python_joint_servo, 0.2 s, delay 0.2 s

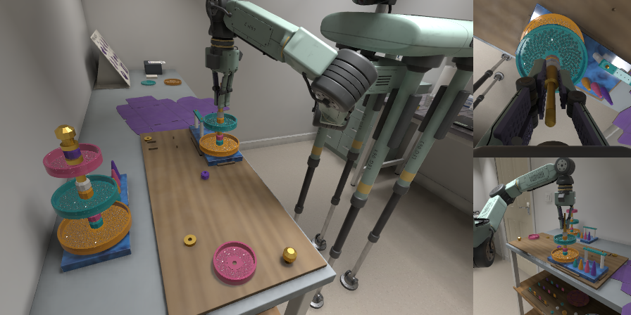R joints -51 116 63 109 56 105 81, 601 -84 203, 0 1 -100, 51 -86 -1, 14. Torso joints 597. Base. Camera 836 596 450, -35 -77 -53, -93 37 7
arm.servo_j([-0.883, 2.026, 1.092, 1.894, 0.969, 1.834, 1.405])
arm.gripper.move(0.014)
torso.move(0.597)
base.move(0.000, 0.000, 0.000)

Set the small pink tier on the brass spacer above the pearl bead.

arm.gripper.move(0.029)
